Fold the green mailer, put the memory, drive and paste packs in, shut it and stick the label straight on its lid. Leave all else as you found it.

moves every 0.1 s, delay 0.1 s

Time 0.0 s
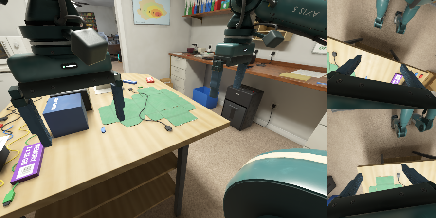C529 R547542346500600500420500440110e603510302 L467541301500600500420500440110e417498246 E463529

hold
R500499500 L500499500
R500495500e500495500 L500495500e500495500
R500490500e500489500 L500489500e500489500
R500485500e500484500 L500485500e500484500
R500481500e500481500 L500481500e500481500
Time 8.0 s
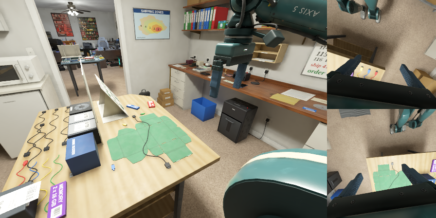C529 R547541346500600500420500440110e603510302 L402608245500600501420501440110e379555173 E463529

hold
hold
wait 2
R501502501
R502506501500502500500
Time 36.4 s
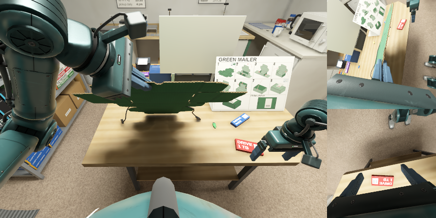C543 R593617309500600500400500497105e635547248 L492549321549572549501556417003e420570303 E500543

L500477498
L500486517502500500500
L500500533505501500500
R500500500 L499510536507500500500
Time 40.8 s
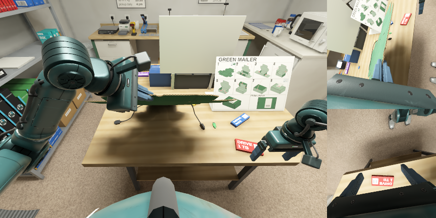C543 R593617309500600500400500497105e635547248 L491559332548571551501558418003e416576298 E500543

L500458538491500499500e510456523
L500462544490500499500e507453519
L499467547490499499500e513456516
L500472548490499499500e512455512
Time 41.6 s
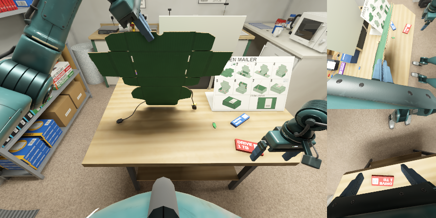C543 R593617309500600500400500497105e635547248 L491534367549583526501529404003e429542310 E500543

L500494528494499500500
L499497518497499500500
L499500510
R500500500
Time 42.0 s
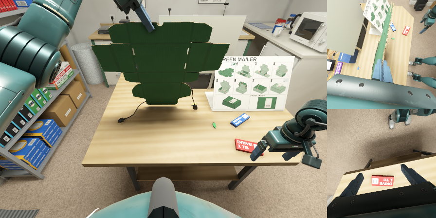C543 R593617309500600500400500497105e635547248 L491531377550585519502520402003e440529311 E500543

L500501501500500500500
hold
L500500500
hold
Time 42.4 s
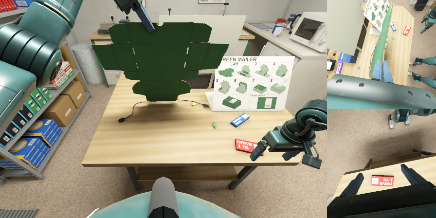C543 R593617309500600500400500497105e635547248 L491532378550585518501520402003e441528311 E500543

hold
L500500500501500500500
L501498500504500500500
L501497500508500500500
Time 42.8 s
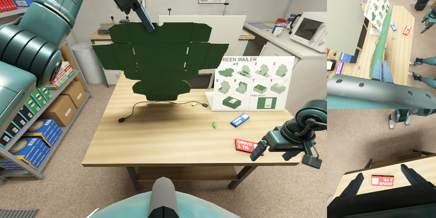C543 R593617309500600500400500497105e635547248 L491531378549584521502523403003e440529311 E500543

L501502497511500500500
L500510492513500500500
L500520483513501500500
L500526476513501500500
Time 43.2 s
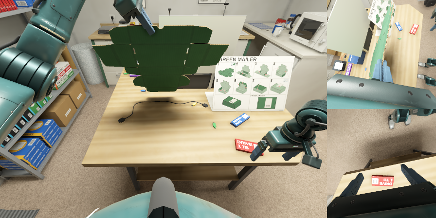C543 R593617309500600500400500497105e635547248 L491536374549579536501541409003e430542311 E500543

L500531470514501499500
L501537465515500499500e464547482
L501543460516500500500
L500547457517501501500
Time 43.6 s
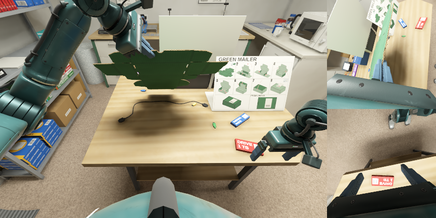C543 R593617309500600500400500497105e635547248 L492549361549570552502558419003e418558306 E500543

L501548457516501500500
L501548459
L501549462502501500500
L501551466e484527469
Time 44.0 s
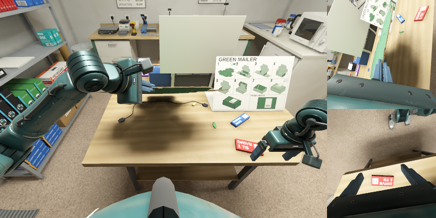C543 R593617309500600500400500497105e635547248 L492570343549560563501572430003e406577292 E500543

L501553468500500500500e485525466
L500555471e487525463
L500558475e489524461
L500560479e491521462
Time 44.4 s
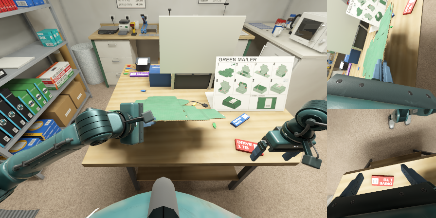C543 R593617309500600500400500497105e635547248 L492598328549560563501572431003e398592273 E500543

L500560482e497524458
L500558487e502524459
L500554491e503517468
L500547494
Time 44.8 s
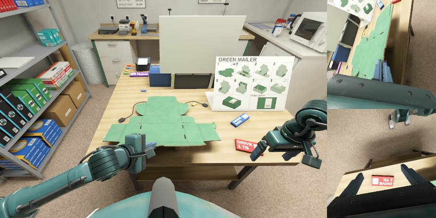C543 R593617309500600500400500497105e635547248 L492623322549560563501572431003e398601256 E500543

L500537497
L500520498
L499506499e502503495
hold
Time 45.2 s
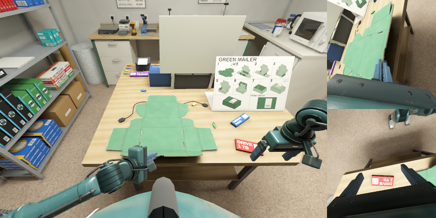C543 R593617309500600500400500497105e635547248 L492633322549560564500573431003e399603252 E500543

hold
R479502513501500499500
R458504526502500499500
R449504532503500500500
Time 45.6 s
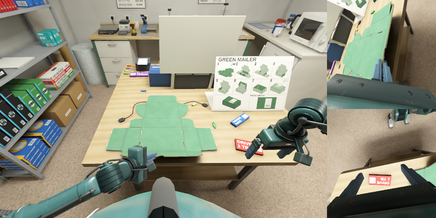C543 R587618313500600502400500497105e634549252 L492633322549560563500573431003e399603251 E500543

R450504531
R451504530503501500500
R451504530503501500500
R451504530503500500500
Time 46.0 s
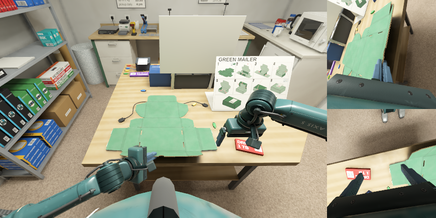C543 R565620327501600505400501498105e624558273 L492633321549560563500572431003e399603251 E500543

R451505530503500501500
R451505530503500501500
R451505530503500500500
R451506530504500500500
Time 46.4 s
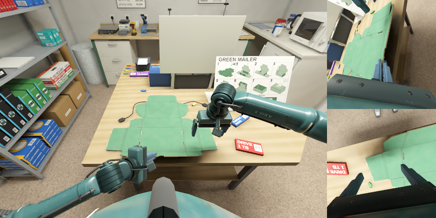C543 R543622340500600509400500499105e608564290 L492633321549560563500572431003e399603251 E500543

R451508529504500500500
R451513527503500500500
R454520524503500501500
R467533516504500501500
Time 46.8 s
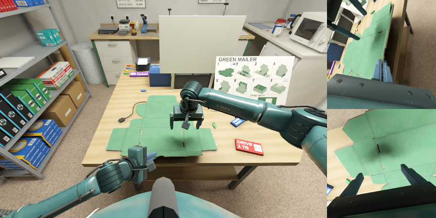C543 R519628353500599514400500499105e582568304 L492633321549560563500572431003e400603251 E500543

R482544509
R494540504502500500500
R500528501 L500500501497500500500
R501514500 L499498507486500500500
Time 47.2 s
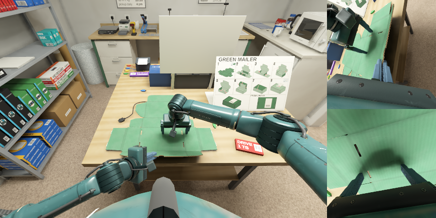C543 R514641356500599517400500499105e575574304 L492633322549561562500571430003e399603252 E500543

L498494512473500499500
L498491516467499499500
L499492517465499500500e513483547
L499494518464499500500e520485544
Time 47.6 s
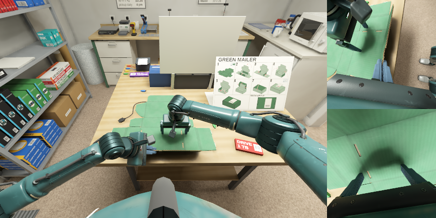C543 R514641356500598518400500500105e575574304 L491631326550580533500538407003e401598266 E500543

L500495518467498500531e524488538
L504494517480498500500
L507493517
L505497518
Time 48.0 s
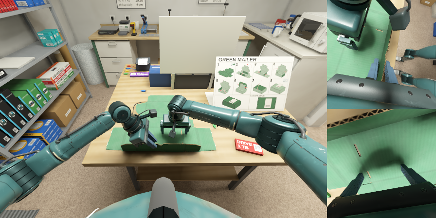C543 R514641356500598518400500500105e575574304 L492629333550587500501499400024e410593282 E500543

L502500521
L501503523
L501505525
L500509524
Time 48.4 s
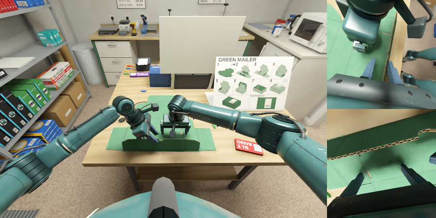C543 R514641356500598518400500500105e575574304 L493629341550587500501499400034e414592287 E500543

L499514521
L499517516
L499519513
L499522512
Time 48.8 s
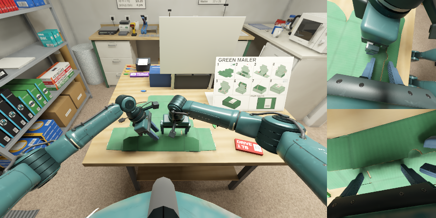C543 R514642357500598518400500500105e575574305 L493633347551586499500499400036e419591290 E500543

L499525511
L499524509502499502507
hold
hold
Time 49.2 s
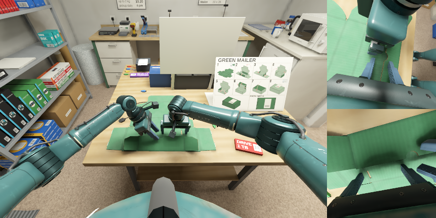C543 R514642357500598519400500500105e575574305 L493634349551586497500496400037e421591291 E500543

hold
hold
hold
hold
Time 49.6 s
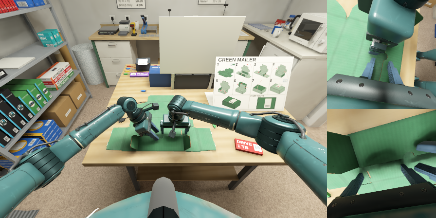C543 R514641357500598518400500500105e575574304 L493636349551586498500498400035e421592290 E500543

L499512504
hold
hold
hold
hold
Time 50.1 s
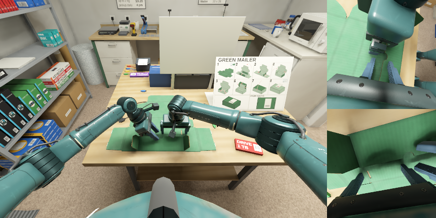C543 R514641357500598518400500500105e575574305 L493636349551586499500498400035e421592290 E500543

hold
hold
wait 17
L499500501
L499489496
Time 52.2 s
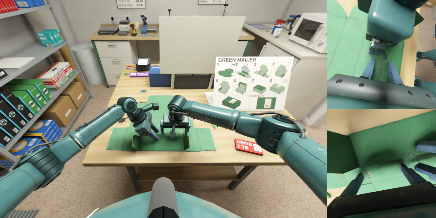C543 R514641357500598518400500500105e575574304 L493636349551586499501498400035e421592290 E500543

L499481490502499501510
L500478483501500500500
L500480479e485497495
L499483479500501500460
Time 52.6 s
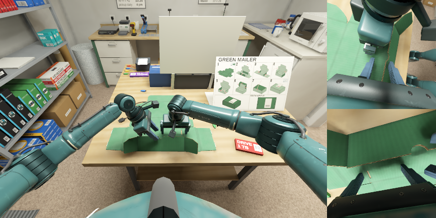C543 R514641356500598518400500500105e575574304 L493627342550587501501500400045e415591288 E500543

L496483483502506501460
L491484486504513502460
L484489487509523503465
L478495486512531505500
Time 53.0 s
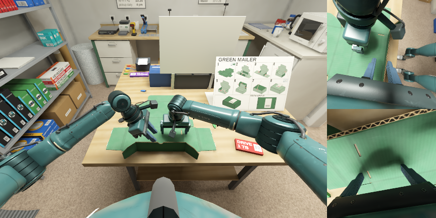C543 R514641356500598518400500500105e575574304 L491620335548587499492504400026e411589287 E500543

L475499486513535506500
L474500486514536505500
L474500486514536505500
L474501486513536506500
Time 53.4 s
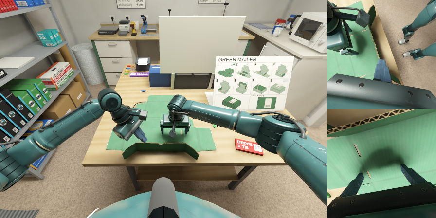C543 R514641356500598518400500500105e575574304 L479619327539592495439522424000e400583284 E500543

L474502487513535506500
L475505488514535505500
L481513492514536505500
L489519497512533505500
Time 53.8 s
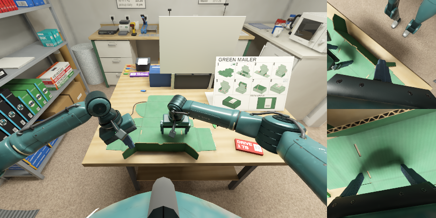C543 R514641356500598518400500500105e575574304 L468620321528596498408527473000e393579280 E500543

L495515500507520504500
L499506501503507501500
hold
hold
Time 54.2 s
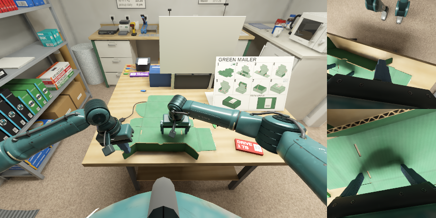C543 R514641356500598518400500500105e575574304 L466624321524597501403524499000e392579279 E500543

L500501501
hold
hold
L500502502
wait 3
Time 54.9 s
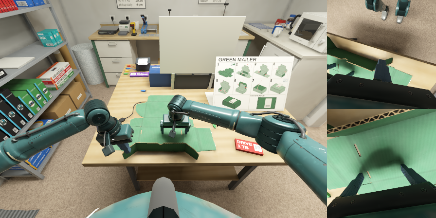C543 R514641356500598518400500500105e575574304 L466625321524597501403524499000e392579279 E500543

L499515502e500501499
L498529502499501500500
L497535502
L497532504500501500500
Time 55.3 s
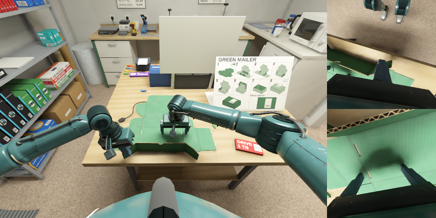C543 R514641356500598518400500500105e575574304 L466634321524597499403524499000e393582277 E500543

L492521509
L486515515
L486502521
L489499522
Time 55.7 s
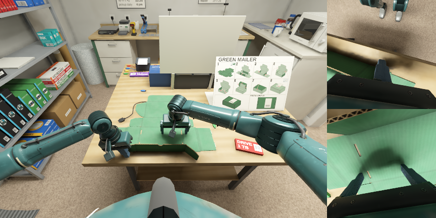C543 R514641356500598518400500500105e575574304 L461639327524597500403524500000e393582277 E500543

L495500524
L500500525
L506501524
L511501523
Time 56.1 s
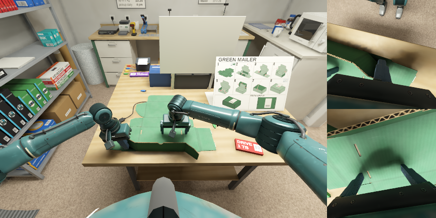C543 R514641356500598518400500500105e575574304 L460639335524597499403524500000e396582280 E500543

L515501519
L519500516
L522501511
L523501506
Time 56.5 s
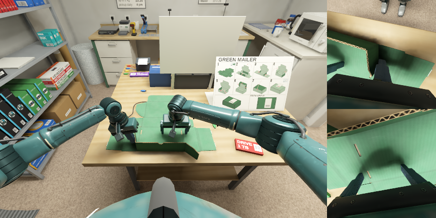C543 R514641356500598518400500500105e575574304 L467639343524597499403524500000e404583287 E500543

L523501500
L523501495
L521501490
L517501487
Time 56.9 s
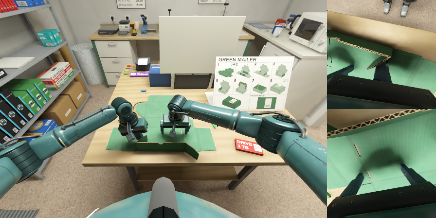C543 R514641356500598518400500500105e575574304 L478639341524597500403524500000e411585290 E500543

L512501487e500501499
L508501489
L504501494
hold
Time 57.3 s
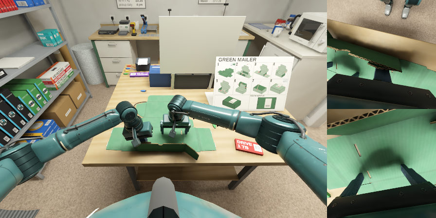C543 R514641356500598518400500500105e575574304 L482639336524597500403524500000e411586290 E500543

hold
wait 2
L499499503
L495487509
L490473516
